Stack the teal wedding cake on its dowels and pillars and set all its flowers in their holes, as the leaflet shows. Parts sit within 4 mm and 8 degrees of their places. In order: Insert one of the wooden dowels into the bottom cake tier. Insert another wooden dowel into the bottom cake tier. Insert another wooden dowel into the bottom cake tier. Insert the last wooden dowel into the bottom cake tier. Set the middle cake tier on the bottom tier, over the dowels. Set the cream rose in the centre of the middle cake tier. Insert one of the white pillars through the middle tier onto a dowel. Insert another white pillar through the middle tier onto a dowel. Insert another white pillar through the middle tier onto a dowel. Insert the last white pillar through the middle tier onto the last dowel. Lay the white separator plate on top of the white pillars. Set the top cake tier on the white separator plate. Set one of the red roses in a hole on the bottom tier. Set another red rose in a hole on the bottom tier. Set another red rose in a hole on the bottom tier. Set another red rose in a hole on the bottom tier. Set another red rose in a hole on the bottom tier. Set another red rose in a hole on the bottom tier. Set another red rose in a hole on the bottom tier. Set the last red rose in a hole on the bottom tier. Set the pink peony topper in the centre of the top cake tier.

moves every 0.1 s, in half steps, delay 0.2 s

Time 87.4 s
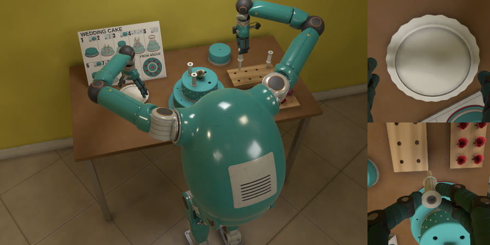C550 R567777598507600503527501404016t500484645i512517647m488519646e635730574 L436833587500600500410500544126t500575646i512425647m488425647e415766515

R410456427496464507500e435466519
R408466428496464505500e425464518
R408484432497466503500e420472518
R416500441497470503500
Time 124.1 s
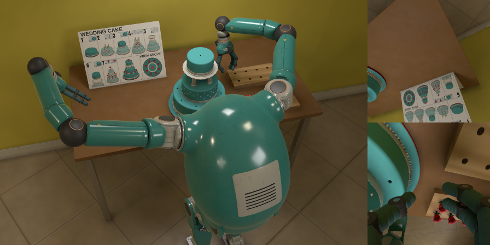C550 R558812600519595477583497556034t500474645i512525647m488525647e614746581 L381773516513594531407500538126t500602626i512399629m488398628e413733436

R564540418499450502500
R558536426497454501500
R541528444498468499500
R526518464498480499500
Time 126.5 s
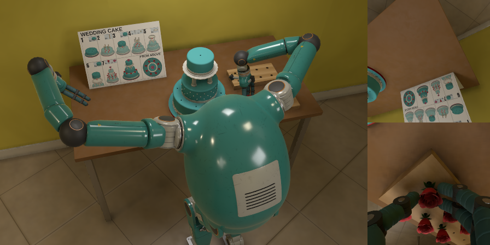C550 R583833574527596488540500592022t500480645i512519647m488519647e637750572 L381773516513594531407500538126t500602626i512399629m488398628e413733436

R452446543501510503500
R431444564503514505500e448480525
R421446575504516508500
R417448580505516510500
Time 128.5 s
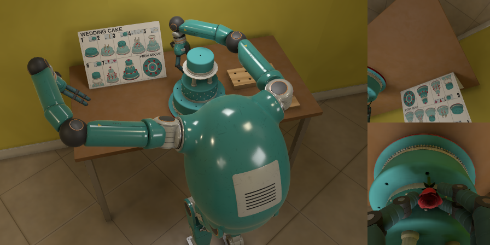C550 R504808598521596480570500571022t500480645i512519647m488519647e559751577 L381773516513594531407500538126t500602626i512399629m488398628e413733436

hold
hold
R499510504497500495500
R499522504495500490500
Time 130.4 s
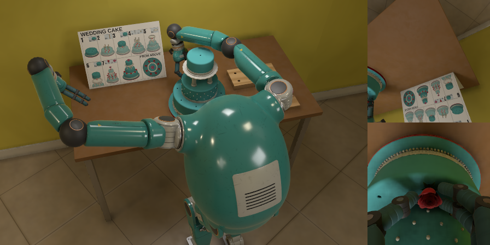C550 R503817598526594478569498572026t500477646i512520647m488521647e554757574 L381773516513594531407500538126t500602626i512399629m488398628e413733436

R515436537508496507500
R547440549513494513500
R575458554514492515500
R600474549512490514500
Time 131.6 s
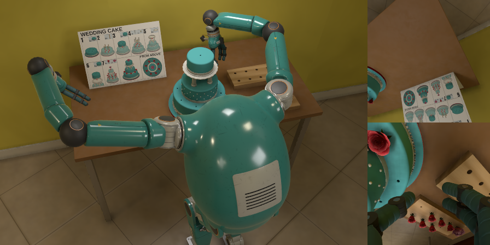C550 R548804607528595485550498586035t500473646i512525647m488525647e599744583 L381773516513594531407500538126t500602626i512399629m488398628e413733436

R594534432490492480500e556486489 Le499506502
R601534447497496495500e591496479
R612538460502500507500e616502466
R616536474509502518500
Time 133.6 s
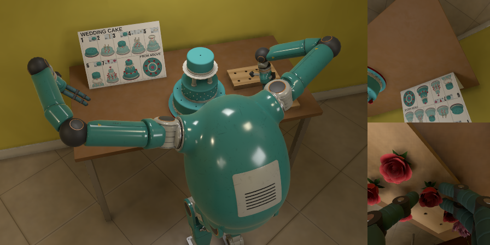C550 R608834580527595488540500592025t500479646i512520647m488521647e652744558 L381773516513594531407500538126t500602626i512399629m488398628e413733436

Rt500510496i500493498m500495498
Ri500493498m500494498
R500498500
R500486500
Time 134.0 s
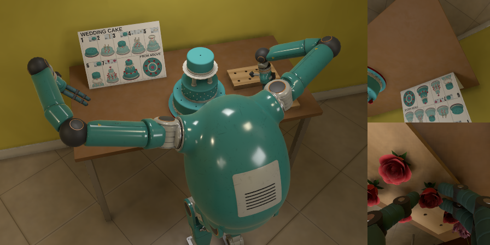C550 R608834580527596488540500592023t500480645i512520647m488520646e652744558 L381773516513594531407500538126t500602626i512399629m488398628e413733436

R498468499
R487444494499494497500
R471424484496488492500
R447422470495478484500
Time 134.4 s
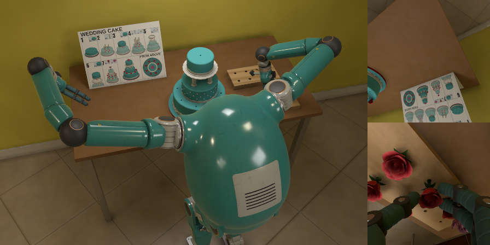C550 R608831580527596488540500592023t500480645i512520647m488520646e653743557 L381773516513594531407500538126t500602626i512399629m488398628e413733436

R425432459493466477500e427480563
R414444453492460474500e399480577
R409450450493458475500e377478576
R408460445495458475500e362478569
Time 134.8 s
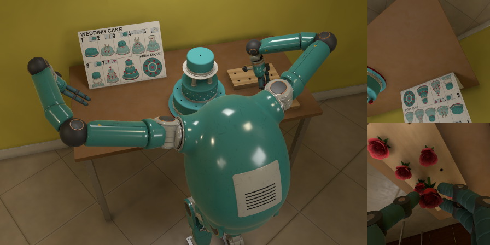C550 R598815575539592491524499597022t500480645i512520647m488520646e645740563 L381773516513594531407500537126t500602626i512399629m488398628e413733436

R407466443499456479500e349466552
R405470442499454483500e339454530
R403474441499454489500e341444505
R403480441499452497500e354454489
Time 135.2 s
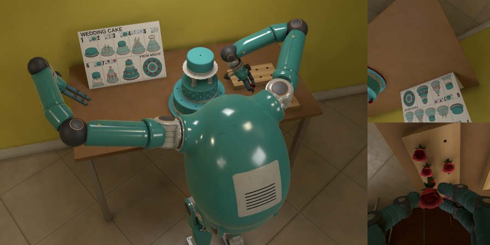C550 R579805564556582506491499600022t500480645i512520647m488520646e616734578 L381773516513594531407500537126t500602626i512399629m488398628e413733436

R407486443499450504500e377474483
R412492446494450511500e405486482
R414498453491448514500e426492482
R418502461486446517500e447500487
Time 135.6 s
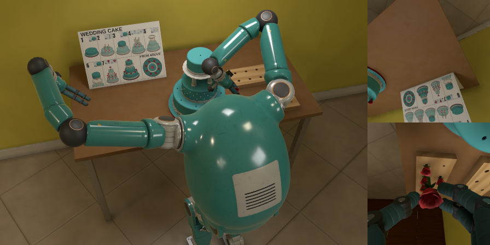C550 R559801552554580527456500590022t500480645i512520647m488520646e584725577 L381773516513594531407500537126t500602626i512399629m488398628e413733436

R424506469484446518500e468506494
R430508477482444517500
R433510487481442515500
R435510500481440513500
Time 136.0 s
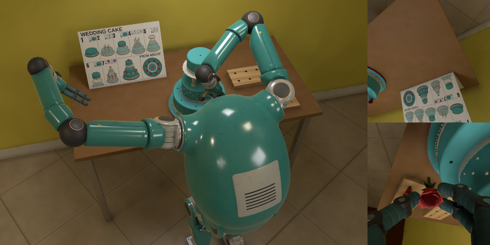C550 R540801544532587537424500565022t500480645i512520647m488520646e571724573 L381773516513594531407500538126t500602626i512399629m488398628e413733436

R437512511484440510500
R445514522487444506500e515524513
R453516529492452504500e514532515
R469512526497466503500e512534514
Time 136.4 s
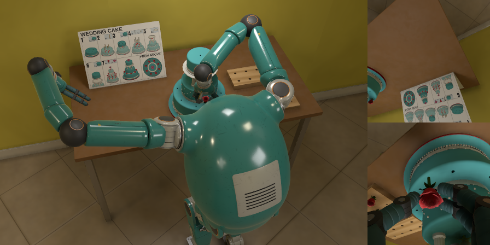C550 R526804543509594532404501526022t500480645i512520647m488520646e571730576 L381773516513594531407500538126t500602626i512399629m488398628e413733436

R484506518499480502500e510522509
R492502512500490500500e507506504
R496502507500494500500e504500501
hold
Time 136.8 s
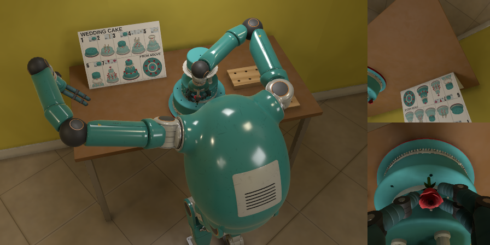C550 R518807548500596530400500500022t500480645i512520647m488520646e573736579 L381773516513594531407500538126t500602626i512399629m488398628e413733436

hold
hold
hold
R503514505501500504500
R503528509504500508500
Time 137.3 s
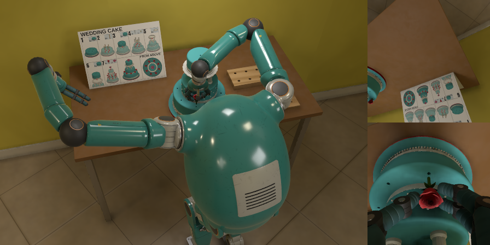C550 R517807549499596529400500497022t500480645i512520647m488520646e574736579 L381773516513594531407500538126t500602626i512399629m488398628e413733436

R504536508
R501538503
R500536500499500502500
R500530500
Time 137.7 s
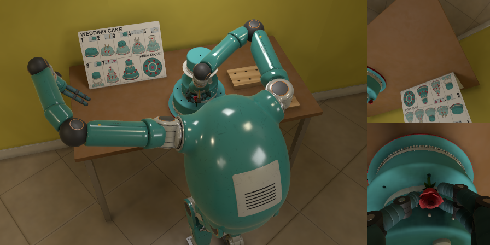C550 R518812550496595531400497497022t500480645i512520647m488520646e575739580 L381773516513594531407500538126t500602626i512399629m488398628e413733436

R500516500
hold
R501502503
hold
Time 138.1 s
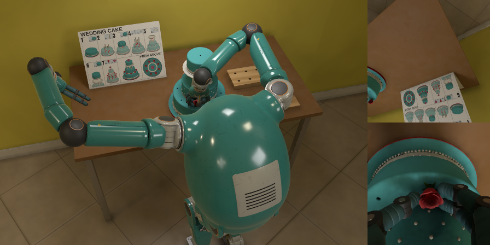C550 R517817550495595530400496497022t500481645i512520647m488520646e574743581 L381773516513594531407500538126t500602626i512399629m488398628e413733436

Rt500506498i500494498
Rt500502500i500498500m500498500
R499500502t500499500i500501500m500501500
R499498502t500498500i500502500m500502500
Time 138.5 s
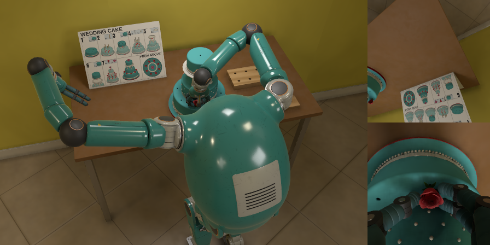C550 R518818550495595530400496497023t500480645i512520647m488521647e574743581 L381773516513594531407500538126t500602626i512399629m488398628e413733436

R500496500t500497500i500503500m500503500
R501488496t500496500i500504500m500504500
R504476489501502498500m500503500
R513460479505516497500t500497500
R524448472511530497500t500498500
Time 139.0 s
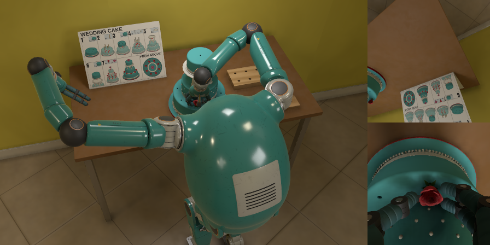C550 R518816549495595531400496497030t500477645i512524647m488524647e574742581 L381773516513594531407500538126t500602626i512399629m488398628e413733436

R536454472516544497500t500498500e464452474
R547470477519556494500e461456473
R553482486518562491500
R557488493516562488500e478474482
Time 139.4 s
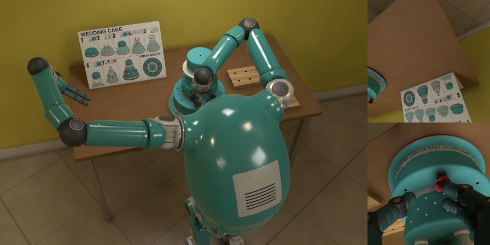C550 R524806544506592540403496522034t500474645i512525647m488525647e569734577 L381773516513594531407500538126t500602626i512399629m488398628e413733436

R560494503513562487500e494464481
R564498510510564489500e513470492
R570502518505564491500e539488509
R575506527502562494500e566502523
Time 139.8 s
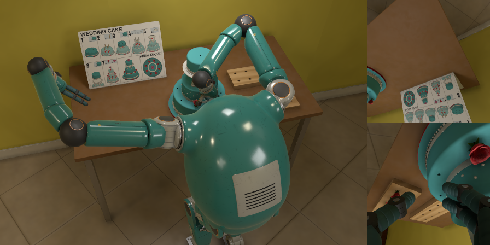C550 R538803544532585542423497564035t500473645i512525647m488525647e565727572 L381773516513594531407500538126t500602626i512399629m488398628e413733436

R579510536499560497500e591510530
R581514543497558501500e612510526
R583518550498558506500
R582520552497556510500
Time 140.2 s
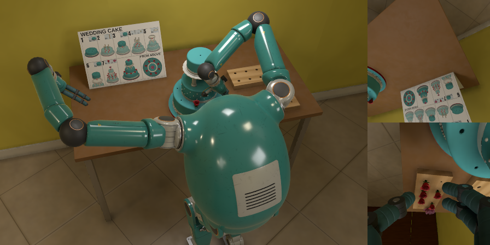C550 R555805550549584523460498592035t500473645i512525647m488525647e578726576 L381773516513594531407500538126t500602626i512399629m488398628e413733436

R582524552498556514500
R580528551501556517500
R576530550503556518500
R573532549503556516500
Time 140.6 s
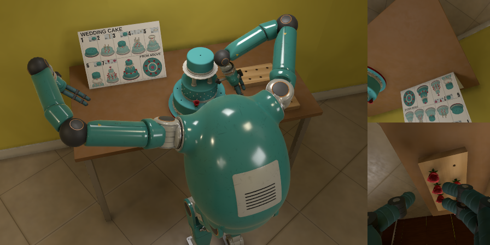C550 R572810560546589500502499600035t500473645i512525647m488525647e609731578 L381773516513594531407500538126t500602626i512399629m488398628e413733436

R567536547506558514500
R560538547508558515500
R553538544507554511500
R544536539504548506500
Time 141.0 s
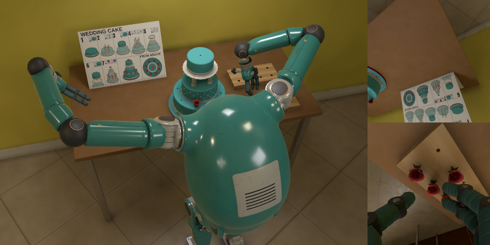C550 R587818569531594485544499590035t500473645i512525647m488525647e636737569 L381773516513594531407500538126t500602626i512399629m488398628e413733436

R530526531503534503500
R517516520501522503500
R508508509
hold
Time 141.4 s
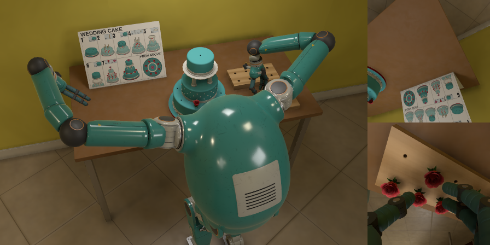C550 R595824577521596479570500572035t500473645i512525647m488525647e646740562 L381773516513594531407500537126t500602626i512399629m488398628e413733436

hold
hold
hold
R499518502
R501536503t500504500i500495500m500496500
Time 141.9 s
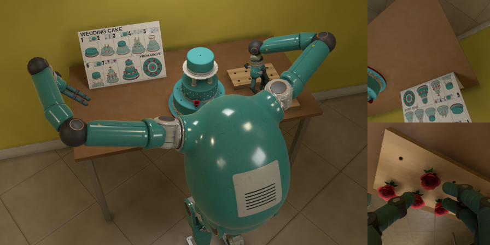C550 R595825577520596479572500570035t500473645i512525647m488525647e647741562 L381773516513594531407500538126t500602626i512399629m488398628e413733436

R501544503t500505500i500494500m500495500e485504514
R502542501m500495500e487506513
R500524500t500505500i500494500m500495500
Rt500499500i500499500m500495500
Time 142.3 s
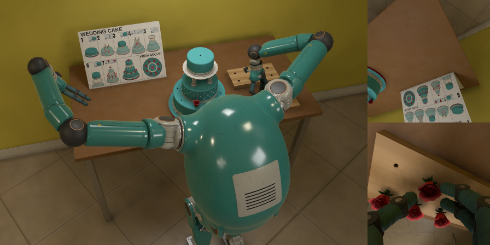C550 R595833578520596479571500570028t500477645i512521647m488522647e645742564 L381773516513594531407500538126t500602626i512399629m488398628e413733436

R500502500t500502499i500498499m500499499
Rt500505498i500496498m500497499
Rt500509497i500494498m500496498
Rt500509497i500493498m500495498
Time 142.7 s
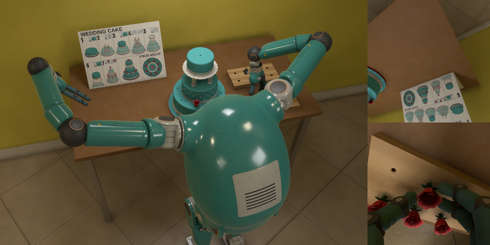C550 R595835578520596479571500570025t500477645i512520647m488519647e645743565 L381773516513594531407500538126t500602626i512399629m488398628e413733436

hold
hold
R500492500
R500478500
R497470501
